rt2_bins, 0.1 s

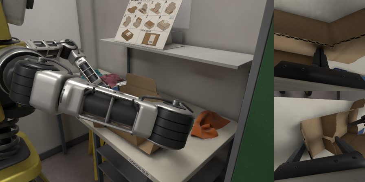R 469 -209 49, 5 57 -82, -10 82 56, 100. L 469 58 18, 44 -3 -90, -4 100 -5, 2. Base. Camera -51 -666 550, 61 69 -39, 75 -66 0

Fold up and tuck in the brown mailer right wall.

0 128 132 128 128 128 128 22 128 128 128 128 128 128 255 128 128 128
